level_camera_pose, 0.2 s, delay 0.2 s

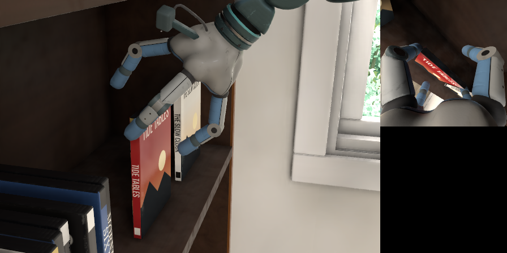R -53 211 629, -66 73 18, 26 0 97, 131, tips 0 -74 157, 68 0 158, 0 76 157, -68 0 158. Camera 387, 0 35 94, 100 0 0
R487553407434573518526500597131t500500500i500500500m500500500r500500500

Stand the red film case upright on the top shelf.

R486553408434573518526500597141t500492500i510500500m500508500r490500500
